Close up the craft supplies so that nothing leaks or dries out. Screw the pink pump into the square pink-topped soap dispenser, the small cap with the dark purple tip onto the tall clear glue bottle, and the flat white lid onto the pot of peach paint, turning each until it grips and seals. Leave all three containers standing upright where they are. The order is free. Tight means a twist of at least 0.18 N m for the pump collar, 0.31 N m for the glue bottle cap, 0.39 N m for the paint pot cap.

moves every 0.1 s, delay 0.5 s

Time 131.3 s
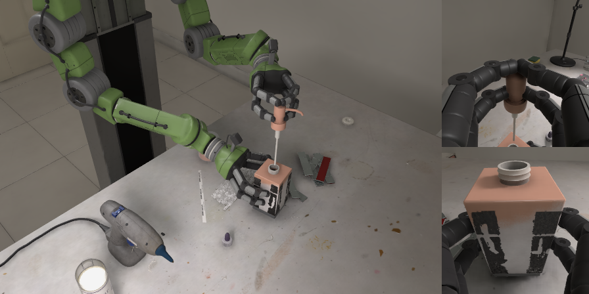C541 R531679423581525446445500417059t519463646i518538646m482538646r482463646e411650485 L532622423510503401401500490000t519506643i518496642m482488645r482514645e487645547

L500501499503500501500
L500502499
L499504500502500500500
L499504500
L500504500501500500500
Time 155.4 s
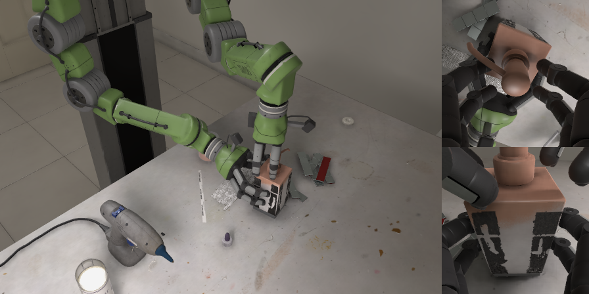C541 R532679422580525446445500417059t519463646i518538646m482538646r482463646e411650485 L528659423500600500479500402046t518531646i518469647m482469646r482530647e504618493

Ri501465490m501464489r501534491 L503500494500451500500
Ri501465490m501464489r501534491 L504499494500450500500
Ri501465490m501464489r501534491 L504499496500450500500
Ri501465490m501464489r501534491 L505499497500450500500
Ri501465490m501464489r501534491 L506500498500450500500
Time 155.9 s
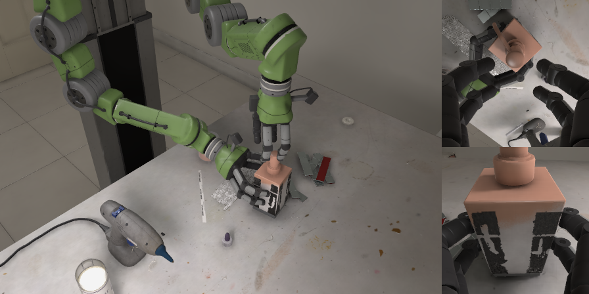C541 R532679423580525446445500417059t519463646i518538646m482538646r482463646e411650485 L528646421500600500524500403046t518531646i518469647m482469646r482531647e504606491

Ri501465490m501464489r501534491 L507499499500451500500
Ri501465490m501464489r501534491 L507499501500451500500
Ri501465490m501464489r501534491 L507499502500450500500
Ri501465490m501464489r501534491 L507499503500450500500e504498501
Ri501465490m501464489r501534491 L506499504499450500500
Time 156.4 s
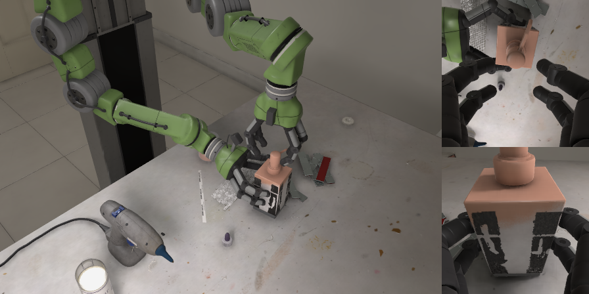C541 R532679422580525446445500417059t519463646i518538646m482538646r482463646e411651485 L531646418500600500593500463046t518531646i518469647m482469646r482531647e505599489

Ri501465490m501464489r501534491 L505499506500450500500
Ri501465490m501464489r501534491 L505499507500450500500e502497504
Ri501465490m501464489r501534491 L504500508500451500500e501501504
Ri501465490m501464489r501534491 L502500509500451500500e501504505
Ri501465490m501464489r501534491 L500499509500450500500e500503505
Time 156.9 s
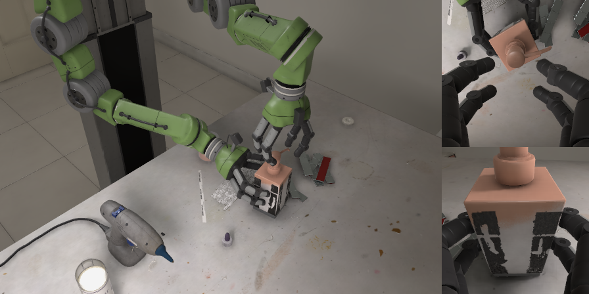C541 R532679422580525446445499417059t519463646i518538646m482538646r482463646e411651485 L535646418500600500585500553046t518531646i518469647m482469646r482531647e507594489

Ri501465490m501464489r501534491 L499503508500452500500e499504505
Ri501465490m501464489r501534491 L498509507500456500500e499503505
Ri501465490m501464489r501534491 L498518505500468500500e499508504
Ri501465490m501464489r501534491 L499526503500484500500
Ri501465490m501464489r501534491 L499529502
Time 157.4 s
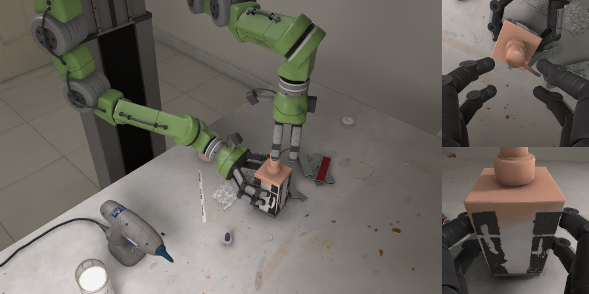C541 R532679422580525446445500417059t519463646i518538646m482538646r482463646e411651485 L537646422500600500507500600046t518531646i518469647m482469646r482531647e508594492

Ri501465490m501464489r501534491 L500523501
Ri501465490m501464489r501534491 L499516501t500495500i500506500m500505500r500494500
Ri501465490m501464489r501534491 Lt500489500i500511500m500511500r500489500
Ri501465490m501464489r501534491 Lt500489500i500512500m500512500r500488500
Ri501465490m501464489r501534491 L500499501t500488500i500512500m500512500r500488500
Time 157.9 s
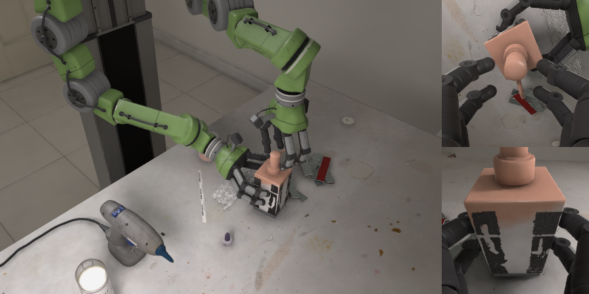C541 R532679423580525446445500417059t519463646i518538646m482538646r482463646e411651485 L537655424500600500452500588046t518531646i518469647m482469646r482531647e507598495

Ri501465490m501464489r501534491 Lt500497499i500505498m500504499r500495498
Ri501465490m501464489r501534491 Lt500489495i500518493m500513494r500486494
Ri501465490m501464489r501534491 Lt500480491i500529486m500523488r500477488
Ri501465490m501464489r501534491 Lt500477489i500532484m500524487r500477487
Ri501465490m501464489r501534491 Lt500476490i500534484m500517491r500483491
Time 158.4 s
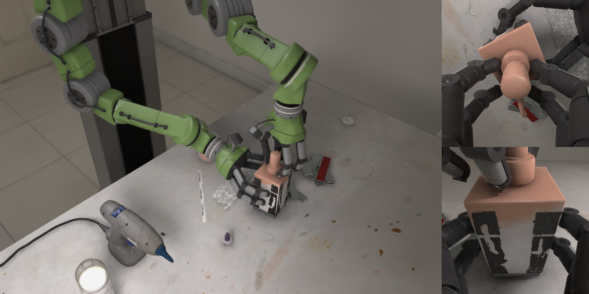C541 R532679423580525446445500417059t519463646i518538646m482538646r482463646e411651485 L536661424500600500452500588028t518522647i518478648m482481647r482518647e506602495

Ri501465490m501464489r501534491 Lm500516492
Ri501465490m501464489r501534491
Ri501465490m501464489r501534491
Ri501465490m501464489r502534491
Ri501465490m501464489r502534491
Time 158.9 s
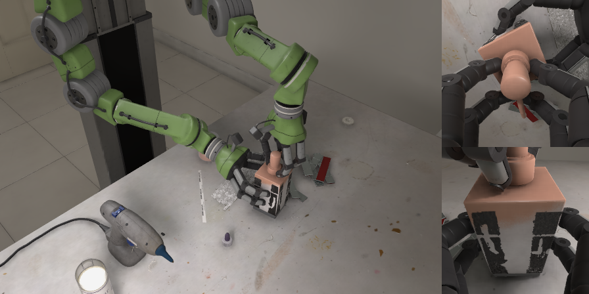C541 R532679422580525446445500417059t519463646i518538646m482538646r482463646e411651485 L537661424500600500452500588025t518520646i518479646m482494641r482505640e507602495

Ri501465490m501464489r502534491
Ri502465490m501464489r502534491 L500498501
Ri502465490m501464489r502534491
Ri502465490m501464489r502534491
Ri502465490m501464489r502534491
Ri502465490m501464489r502534491
Ri502465490m502464489r502534491 L500498501500502500500
Ri502465490m502464489r502534491 L500498500500512500500
Ri502465490m502464489r502534491 L501498498500525500500
Ri502465490m502464489r502534491 L501498495500538500500
Ri502465490m502464489r502534491 L501498494500546500500
Ri502465490m502464489r502534491 L499498494499550500500
Ri502465490m502464489r502534491 L497498494499552500500e501506493
Ri502465490m502464489r502534491e501499499 L496499494500553500500e501506492
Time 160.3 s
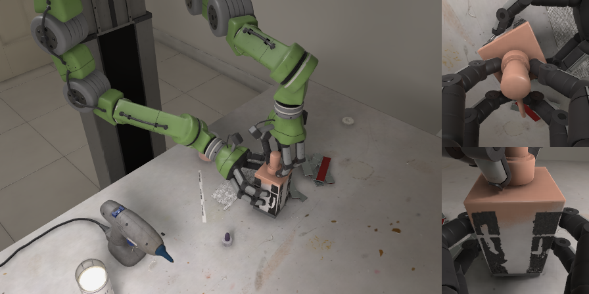C541 R532679422580525446444500417059t519463646i518538646m482538646r482463646e411651485 L537661424500600500459500591025t518520646i518479646m482494641r482505641e507602495

Ri502465490m502464489r502534491 L495499495500552500500
Ri502465490m502464489r502534491 L494499496500549500500
Ri502465490m502464489r502534491 L494499498500544500500
Ri502465490m502464489r502534491 L494498499500537500500
Ri502465490m502464489r502534491 L495499500500530500500
